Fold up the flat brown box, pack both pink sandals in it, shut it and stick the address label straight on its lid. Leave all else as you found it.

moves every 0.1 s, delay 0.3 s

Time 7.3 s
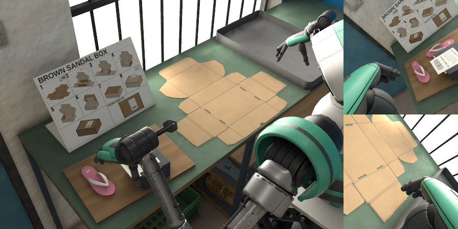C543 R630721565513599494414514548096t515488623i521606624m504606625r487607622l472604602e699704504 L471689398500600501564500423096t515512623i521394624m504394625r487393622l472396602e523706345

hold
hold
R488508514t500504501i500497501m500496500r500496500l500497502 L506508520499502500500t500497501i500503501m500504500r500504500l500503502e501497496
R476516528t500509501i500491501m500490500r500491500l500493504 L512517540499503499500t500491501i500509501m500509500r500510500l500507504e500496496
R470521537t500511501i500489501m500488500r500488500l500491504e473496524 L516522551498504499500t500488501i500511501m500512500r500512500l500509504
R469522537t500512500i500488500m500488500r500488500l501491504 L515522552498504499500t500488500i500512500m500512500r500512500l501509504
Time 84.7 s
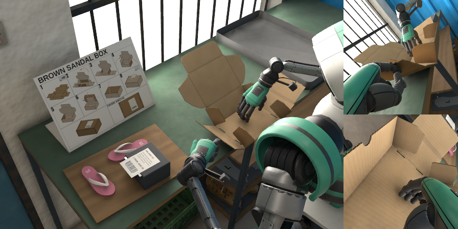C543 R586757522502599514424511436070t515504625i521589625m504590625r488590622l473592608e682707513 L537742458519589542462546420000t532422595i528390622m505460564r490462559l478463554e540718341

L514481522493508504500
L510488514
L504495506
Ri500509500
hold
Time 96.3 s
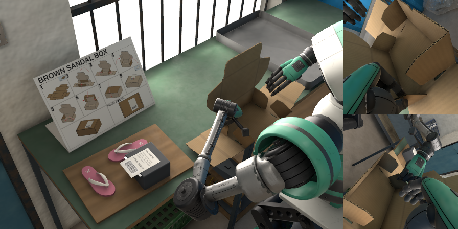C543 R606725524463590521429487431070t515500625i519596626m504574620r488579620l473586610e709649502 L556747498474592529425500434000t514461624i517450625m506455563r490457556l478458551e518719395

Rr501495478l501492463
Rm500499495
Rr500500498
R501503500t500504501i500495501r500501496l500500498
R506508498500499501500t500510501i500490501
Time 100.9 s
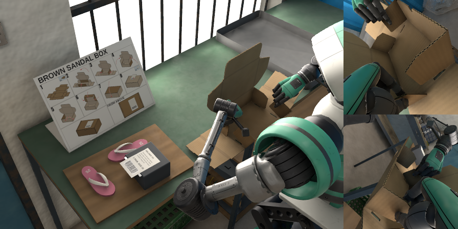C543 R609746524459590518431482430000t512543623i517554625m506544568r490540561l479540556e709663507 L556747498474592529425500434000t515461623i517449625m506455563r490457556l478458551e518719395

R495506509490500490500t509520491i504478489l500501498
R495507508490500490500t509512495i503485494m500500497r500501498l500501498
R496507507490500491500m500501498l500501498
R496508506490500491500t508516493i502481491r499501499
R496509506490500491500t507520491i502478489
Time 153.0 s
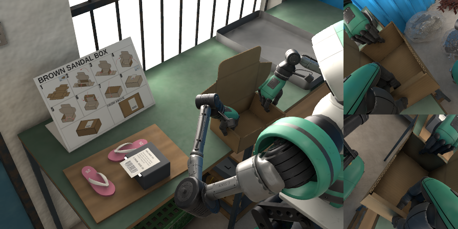C543 R601746519511599508417514445003t515533624i516559624m506543565r490542558l479541553e690714503 L556747487499600501417500445000t515459622i516441623m507455563r490457556l478459551e518719396

R502499502494500509500
R503499502492500512500
R502499502491500512500
R502500503491500512500
R502500503491500512500t504528487i506472486m500501499
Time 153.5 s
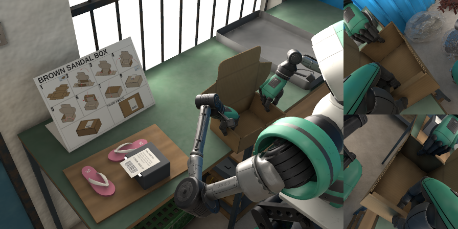C543 R602746519505600504417506445003t515534623i516560624m507544563r490543556l478542552e691714501 L556747487499600501417500445000t515459622i516441623m507455563r490457556l478459551e518719396

R502500502492500512500
R502499502492500512500
R501500502495500508500
R500500501t503526488
hold
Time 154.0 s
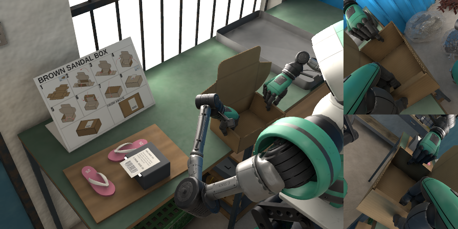C543 R602746520482598488419478446002t514537622i516561624m507545562r490543556l478542551e695718493 L556747487499600501417500445000t515459622i516441623m507455563r490457556l478459551e518719396

hold
R498502500502500496500t502519493i504478491l500500499
R498505499505500491500t501513496i503484494
R497506499507500489500t501510497i502487495
R497509498507500489500t501507498i502490496
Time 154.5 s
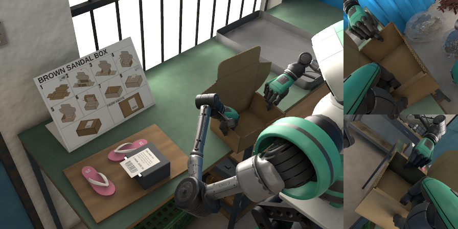C543 R602746520479597486419475447002t514537622i516561624m507545562r490543556l478542551e695719492 L556747487499600501417500445000t515459622i516441623m507455563r490457556l478459551e518719396

R497512498507500489500t500506498i501492497
R498513499507500489500t500505499i501494499
R499510500505500492500i501495499
Rt501505499i501495499
hold
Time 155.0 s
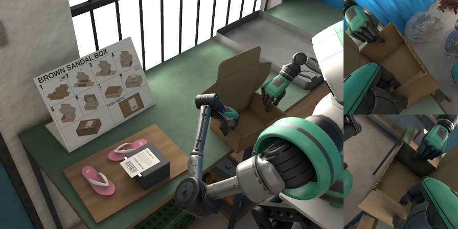C543 R602748519497600498416497445006t514533623i516562624m507545562r490543556l478542551e693715498 L556747487499600501417500444000t515459622i516441623m507455563r490457556l478459551e518719396

Ri501495499
R501505501t501504499
Rt500504499m500500501l501500501
R501505501i500495499
R501507501
R501510501m500499501r500500501
Ri501495499
hold
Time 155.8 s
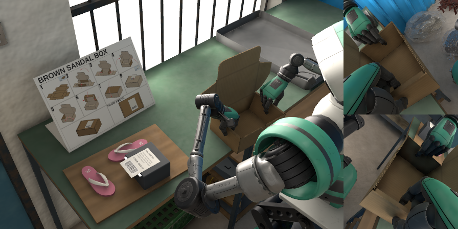C543 R602749519500600500416500445007t514533623i515563625m507545563r490543556l478542551e693715499 L556747487499600501417500445000t515459622i516441623m507455563r490457556l478459551e518719396

hold
R502511501
R502513501
Rt502505499
hold
hold
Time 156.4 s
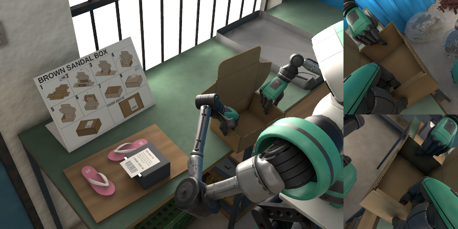C543 R601750519499600501416500445008t513532624i516563625m507545560r490543557l478542551e693715498 L556747487499600501417500444000t515458622i516441623m507455563r490457556l478459551e518719397

R503514501
R503516502
R503516502
R503516502498500499500
hold
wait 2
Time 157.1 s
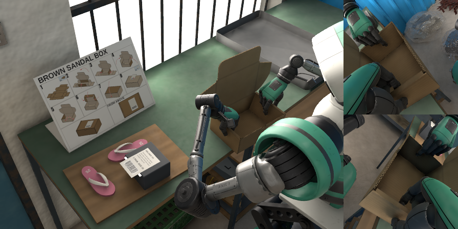C543 R601750519499600502417500445009t514530624i516562624m507545559r490543557l478542551e693715498 L556747486500600501417500445000t515458622i516440623m507455563r490457556l478459551e518719397

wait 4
R500509503498500499500t501504499i500498499m500500503 Lt505475488
R498504504498499499500t500501500i500500501m500500501
R496500503499499499500t500499500i500501500
R496496502499500498500t499498500i500502500
R496493500500501498500t499498500i500502500
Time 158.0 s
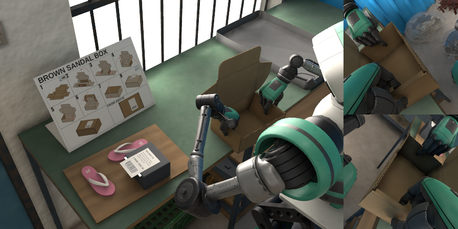C543 R601750519500600501417501444010t515529624i516563625m507545559r490543557l478542551e692716499 L556747487500600501417500445000t516458622i516440623m507455563r490457556l478459551e518719397

R496492498501500498500t500498500i500502500m500500501
R496495498501500498500t500492500i500508500m500499505r500498503l500498502
R496499498501500498500t501486499i500516500m500499507r500499504l500499503
R496501498501500498500t501483498i500520499m500499506r500500504l500498506
R497502498501500498500t501491500i500517499m500499507r500500504
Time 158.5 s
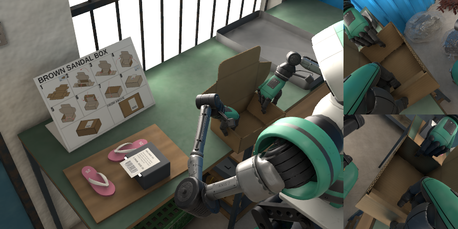C543 R599748519503600502417504444018t514523625i515568625m507545560r490543557l478542552e690715501 L556747487500600501417500445000t516459622i517441623m507455563r490457556l478459551e518719396

R497501499t500498500i500510499m500500506r500500502l501499504
R497501499m499500506r500500502
R497501499t500502500i500500501r500500502
R497502499i500498500l500500501
R497506499i500496500r500499501
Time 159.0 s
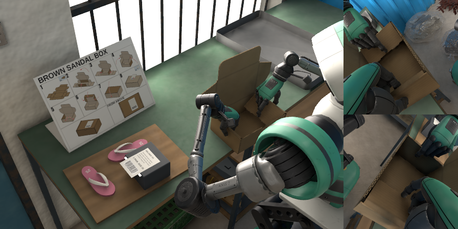C543 R598748518505600504417506444044t515509624i515592624m506543572r490542563l479539559e688716502 L556747487500600501417500445000t516458622i517441623m507455563r490457556l478459551e518719396

R498511500i500497500r500499501
R499514500t500503500i500494501
R500514500t500508500i500490501m500501499r500500499l500500499
R500514500m501500498r500500498l500501498
R499513501t500509500i500492500m501500497r500500497l501500497
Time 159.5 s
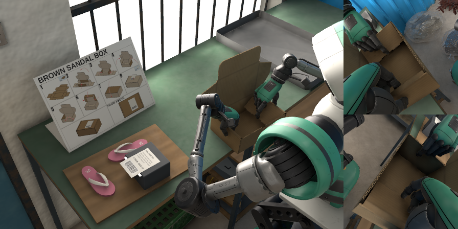C543 R597751517505600504417506444041t515510624i515588625m506543574r490541566l479539560e688717501 L556747487500600501417500445000t516458622i517441623m507455563r490457556l478459551e518719396

R499509500t500510499i500492499m500500497r500500497l501501497
Rt500496500i500504500m500500503r500500502l500500502
Rt500495500m500500503l500500502
Rt501495500m500500504
Rm500500503r499499503l500500501
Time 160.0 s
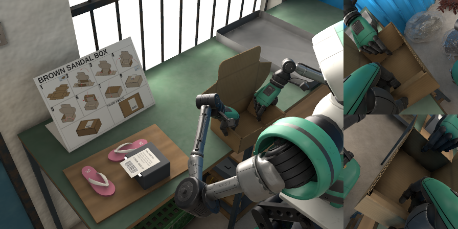C543 R597755518505600504417507444032t515513624i515577625m506544571r490541563l479540557e688717500 L556747487499600501417500445000t516459622i517441623m507455563r490457556l478459551e518719396

hold
Ri505494500
Ri505491501
Rt500501500i505486498
Ri503485498
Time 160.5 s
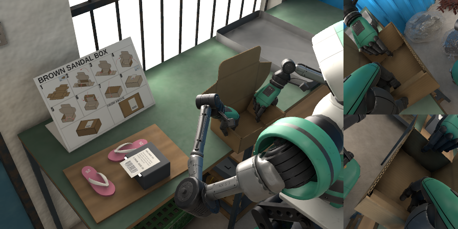C543 R597756517505600504417507444040t515508624i517581625m506543576r490540567l478539560e688717500 L556747487500600501417500445000t516458622i517441623m507455563r490457556l478459551e518719396

Ri501486497
Rt500500501i501486496
Ri500486495
Ri499487494
Ri498488494 Lt503474487
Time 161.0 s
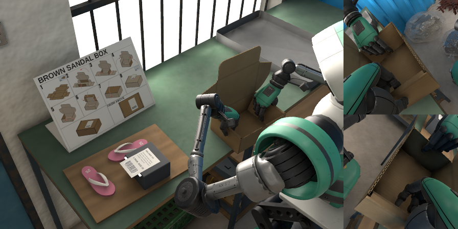C543 R597756517505600504417506444030t515508624i522563624m506543576r489540567l478539560e688718500 L556747487500600501417500445000t516458622i517441623m507455563r490457556l478459551e518719396

hold
Ri498488493
hold
R500501501501500499500
hold
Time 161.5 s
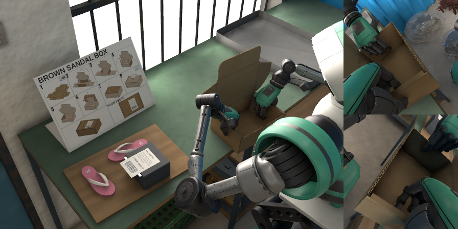C543 R597756517505600503417506444026t515507625i522551619m506543576r489540567l478539560e688718500 L556747487500600501417500445000t516458622i517440623m507455563r490457556l478459551e518719396

hold
R501500503
R502498503
R503497503
R503497503
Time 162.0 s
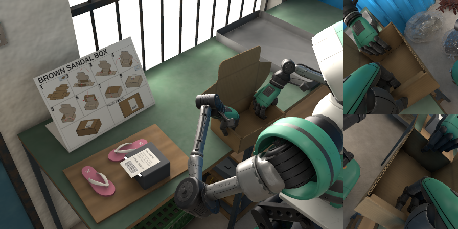C543 R597756517505600503417506444026t515506625i521550618m506543576r489540567l478539560e688718500 L556747487500600501417500445000t516458622i517440623m507455563r490457556l478459551e518719396

R504498504
R504498505
hold
Lt503476488
hold
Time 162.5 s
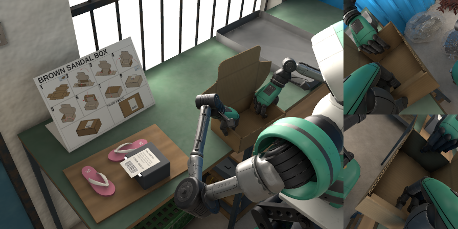C543 R598754518505600504417507444024t515508625i521550618m506543576r489540567l478539560e689717500 L556747487500600501417501445000t516458622i516440624m507455563r490457556l478459551e518719397

hold
hold
R500500501500500500500 L500500501500500500500
hold
hold
Rt500501500i499492495
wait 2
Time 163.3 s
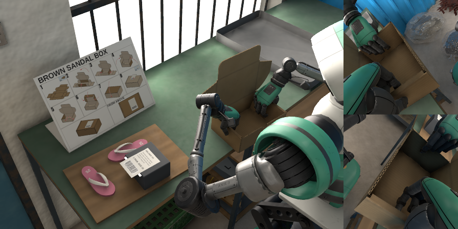C543 R598754518505600504417506444024t515507625i521548617m506543576r489540567l478539560e689717500 L556747487500600501417501445000t516458622i516440624m507454563r490457556l478459551e518719397

R501501500 L497504499
L495509497498499501500
R502500500t500501500 L494510497
R502499501
R502499502 Lt504475487
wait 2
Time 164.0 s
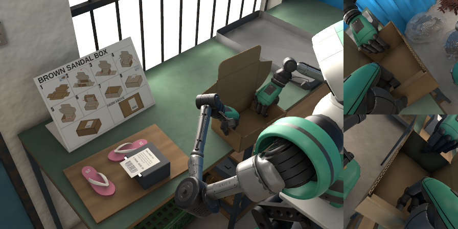C543 R598754518505600504417506444023t515508625i520548617m506543576r489540567l478539560e689717500 L556747487500600501417501444000t516457622i516439624m506454563r490457556l478459551e518719397

R502501502
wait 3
R499500501500500500500 L499500501500500500500
hold
R500500501 L499501500
Rt500501500
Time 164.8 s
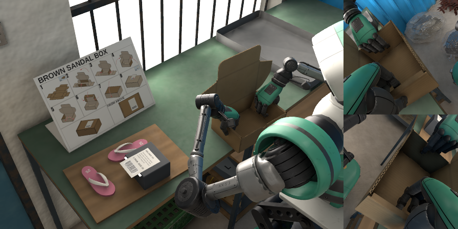C543 R598754518505600504417506444023t515508625i520549617m506543576r489540567l478539560e689717500 L556747487500600501417501444000t516457622i516439624m506454563r490457556l478459551e518719397

hold
hold
R501501501 L497505499499500501500
R501502501500500499500 L496509498498500501500
R502501501 L496509497
R502500502 L496509497
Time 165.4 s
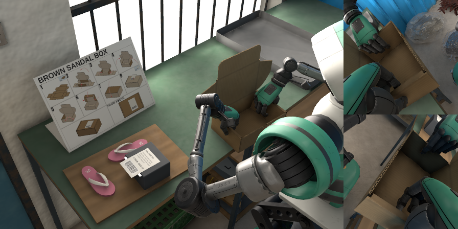C543 R598754518505600504417506444022t515508625i520548617m506543576r489540567l478539560e689717500 L556747487501600501417501445000t516457622i516439624m507454563r490457556l478459551e518719397

R502499502
hold
R502500502
hold
hold
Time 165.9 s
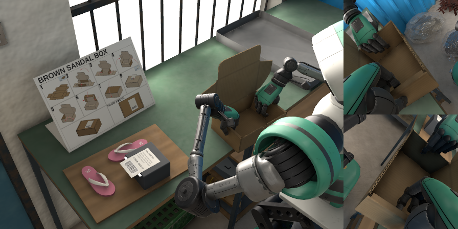C543 R598754518505600503417506444023t515509625i520549617m506543576r489540567l478539560e689716500 L556747487500600501417501445000t516456622i516438624m506454563r490457556l478459551e518719397

hold
hold
R499500500500500500500 L499500500500500500500
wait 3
Rt500501500
R501500501 L499502500
R501501501 L498506499499500501500
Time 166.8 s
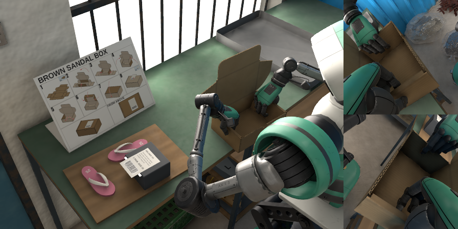C543 R598754518505600503417506444022t515508625i520547616m506543576r489540567l478539560e689717500 L556747487501600502417502445000t516457622i516439624m507454563r490457556l478459551e518719397

R501502502 L497509497498499501500
R502501502 L496509497
R502499503
hold
hold
hold
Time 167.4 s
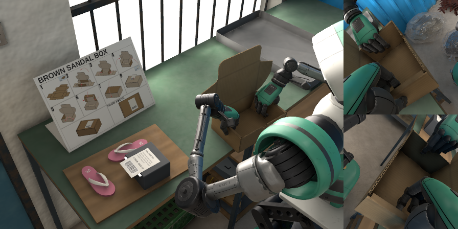C543 R598754518505600503417506445022t515509625i520548617m506543576r489540567l478539560e689717500 L556747487501600501417501444000t516456622i516438624m506454563r490457556l478459551e518719397

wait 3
R499500500500500500500 L499500500500500500500
hold
R500500501
L499501500
hold
Ri500496498
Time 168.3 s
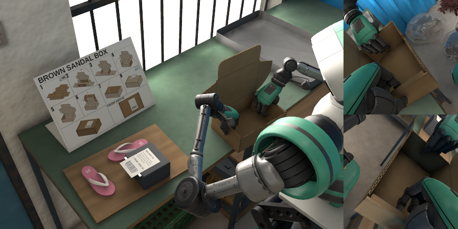C543 R598754518505600503417506445022t515509625i520547616m506543576r489540567l478539560e689717500 L556747487501600501417502444000t516457622i516439624m507454563r490457556l478459551e518719397

Ri500499500 L500503500
Rt500499500i500501500 L500504500499500501500
Rt500498500i500501500 L500505500
Rt500497500i500502500 L500507499
Rt500496500i500501500 L500508499499499501500
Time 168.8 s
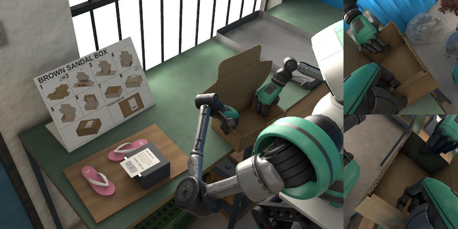C543 R598754518505600503417506445022t515509625i520548617m506543576r489540567l478539560e689716500 L556747488501600501417501444000t516457622i516439624m507454563r490457556l478459551e519719397

Rt500495499i500521506m500500499r500500499 L500509499
Rt500492500i499538508 L500509499498500501500
Rt500489500i495547504 Li504527488
R499502500499500501500t500487499i494545494
R499502500499500502500t500490498i495524494
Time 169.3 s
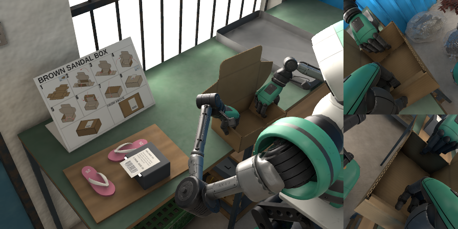C543 R598754518505600503417506445041t515502624i520572624m506544575r489540567l478539560e689716500 L557747488500600501417500444000t516457622i516439624m507454562r490457556l478459551e519719397

R499499499498500503500t501494498i499504499
R498497499497499503500t501497499i501493503
R498496499497500503500m500500499
R498495500497500504500t500501500
R498494500498500504500m499500500
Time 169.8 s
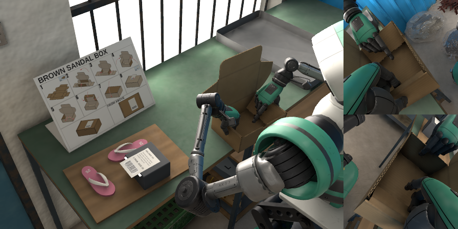C543 R598753517501600501417502444075t515487622i515609622m506544575r490540567l478539560e690717500 L557747488500600501417500444000t516457622i517439624m506454562r490457556l478459551e519719397

R498494500497500504500
R497495499497500503500
R497495499497500503500
R497494499498500504500
R498494499497500504500
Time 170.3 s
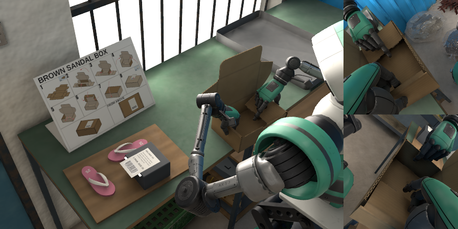C543 R597751517495600497417494444072t515488622i516606623m506544574r490540567l478539560e691717499 L557747488500600501417500444000t516457622i517439624m506454562r490457556l478459551e519719397

R498494499497500504500m501499500
R498494500497500503500m501500500
R498494500498500503500
R499496500498500502500t500501500
R499498499t500502500
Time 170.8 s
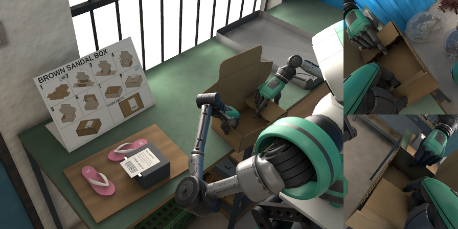C543 R595747516488599492418485445072t515488622i516606623m506543574r490540567l478539560e691718497 L557747488500600501417500444000t516457622i517439624m506454562r490457556l478459551e519719397

hold
Rt500504501
Rt501504501
Rt501504501
hold
hold
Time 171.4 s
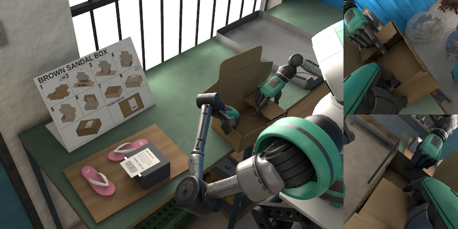C543 R595746516486599490418483445070t515490623i516606623m506544574r490540567l478539560e691718497 L557747488500600501417500444000t516457622i517439624m506454562r490457556l478459551e519719397

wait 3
Rt500497500
Ri501500500m499500506r501500502
Ri503500500m498508527r500500518l501497508
Rt500499500i504500500m498534545r498514542l500503531
Ri504500501m497555541r497552550l496531546
Rm497546520r498564533l491561533
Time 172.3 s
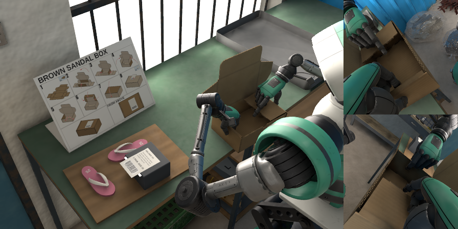C543 R595746515486599490418483445071t515488623i517606624m506544585r490538573l479538562e691718497 L557747488500600501417500444000t516457622i517439624m506454562r490457556l478459551e519719397

Rm501525503r498544510l492555511
Rm501513499r501518498l499529495
Rr501508498l501511494
Rl501507496
Rr500503500l500506497
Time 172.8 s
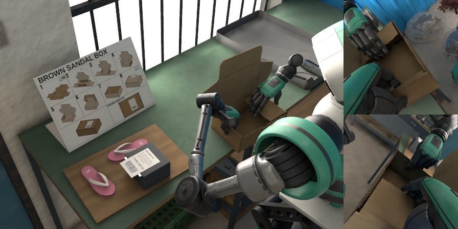C543 R595746515486599490418483445096t515487623i521606624m504602625r487601622l471597606e691718497 L557747488500600501417500444000t516457622i517439624m506454562r490457556l478459551e519719397

Rt500502501l499505497
hold
Rl500502499
hold
R499501500500500501500i500496501m500498500r500499500l500498501
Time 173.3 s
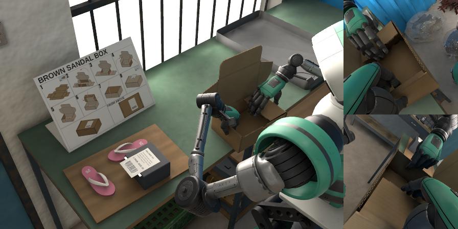C543 R595746516486599490418483445096t515487623i521606624m504606625r488607622l472602603e691718497 L557747488500600501417500444000t516457622i517439624m506454562r490457556l478459551e519719397

R500496501497500505500t501500500i500493501m500494500r500495500
R502490502493500511500i500493501m500494501
R504486505490501515500i500495500m500494501r500495500
R506488506488501516500i500495500m500494500r500495500
R507491506490500514500t500501500i500496500r500495500
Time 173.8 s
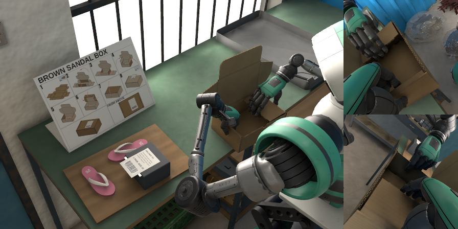C543 R595745516482598488419478445096t515488623i521599625m504602625r488603622l472601604e691719496 L557747488500600501417500444000t516457622i517439624m506454562r490457556l478459551e519719397

R506495505493500511500i500496500m500495500r500495500l500503498
R504498504496500506500i500496500m500495500r500495500
R502501503i500496500m500495500r500495500l500504498
R501502502500499499500i500496500m500495500r500495500l500502499
R501502502i500496500m500495500r500495500
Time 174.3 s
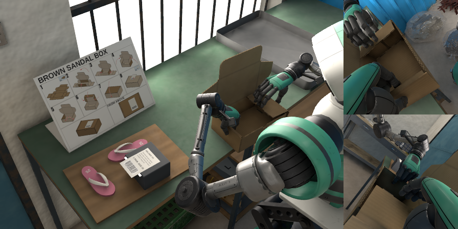C543 R598740517459587474427451452091t516487622i521592626m504593625r488595622l472602603e692722489 L557747488500600501417500444000t516457622i517439624m506454562r490457556l478459551e519719397

R501503501502500497500i500496500m500495500r500495500
R500504501503500495500i500495500m500495500r500495500
R500505500505500491500i500495500m500495500r500495500
R499505500507500489500i500495500m500495500r500495500
R498506500508500488500i500495500m500495500r500495500
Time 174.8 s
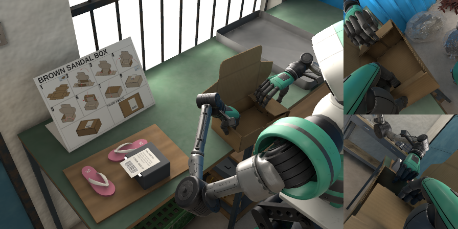C543 R599741518462589475426454450083t516487623i521585625m504585625r488586622l472604602e693722490 L557747488500600501417500444000t516457622i517439624m506454562r490457556l478459551e519719397

R498507501509500488500i500495500m500495500r500495500
R499510501509500487500i500495500m500499500r500495500
R500515501509501487500i500495500r500495500 L500509499
R501519502508501487500i500495500m500500501r500495500
R502522503508500487500m500501501r500495500
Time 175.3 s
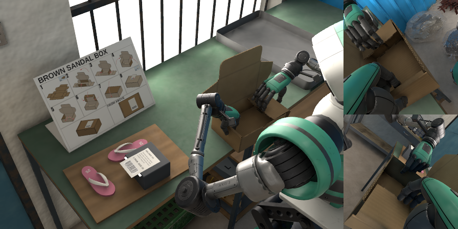C543 R599743518480597487420477445078t516488623i521580626m504581625r488578622l472604602e693717496 L556747488500600501417500444000t516457622i517439624m506454562r490457556l478459551e519719398

R504526504506500488500i500495500
R506530505504501490500
R499502504499500500500 L499501504499500500500
R499502504499500500500t499510502i500498500r499499501
Rt499511503m500500501 L499502503
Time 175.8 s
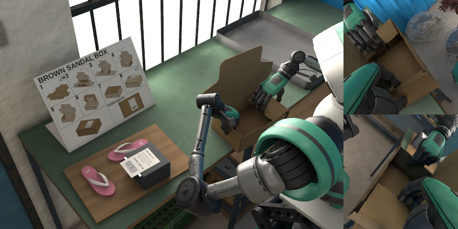C543 R598744518491600498418491444078t516488623i521580625m504581623r488577621l472604602e693715499 L556747487500600501417501444000t515456622i517438624m506454563r490457556l478459551e519719398

Rt500509502i500498500m500498500r500501500
Rt500505501r500499500
Rt500508501i500496500m500497500r500499500 L500502500500500500500
Rt500511502i500494500m500496500
Rt500511502
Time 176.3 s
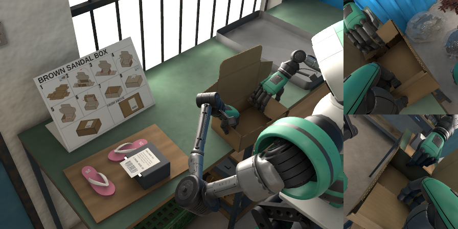C543 R598744519489599497418489444072t515495624i521580625m504583625r488576622l472604602e693715499 L556747488500600501417500444000t516457622i517439624m506454563r490457556l478459551e519719398

Rt500512502i499493500
Rt501513501m500495499
Rt501514501i499492499
Rt501515501i500491499
hold
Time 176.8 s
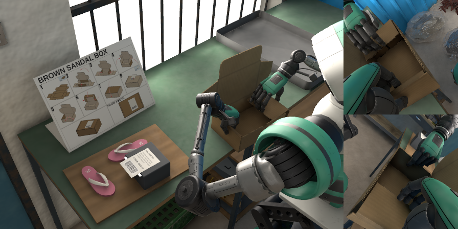C543 R598744519490599497418490444069t515497625i521580625m504582625r488576622l472604602e693715499 L556747488500600501417501444000t516457622i517439624m506454563r490457556l478459551e519719398

Rt500516502i500491499m500495500
hold
R499503499500500499500t501518502i499489499l500499501 L500503500
R498502498498500501500t501519501m500494499 L501505500
R497501498496500502500t501520501i499488499m500493499 L501507500
